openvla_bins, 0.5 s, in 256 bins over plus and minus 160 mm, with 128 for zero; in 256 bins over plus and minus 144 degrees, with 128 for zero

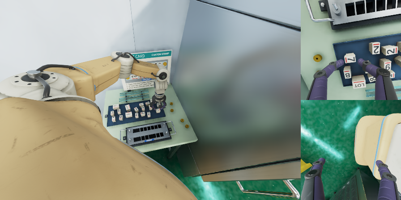R 211 820 527, 0 64 77, -73 -53 44, 126, tips 0 -74 146, 0 74 147. L 56 61 751, 0 64 77, -100 6 -5, 35, tips 0 26 146, 0 -25 146. Base. Head 43 50. Camera 1525, 0 -64 -77

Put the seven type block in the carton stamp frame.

128 128 128 128 128 128 255 128 128 128 128 128 128 130 128 130 128 125 125 71 128 128 128 128 128 128 128 128 128 128 128
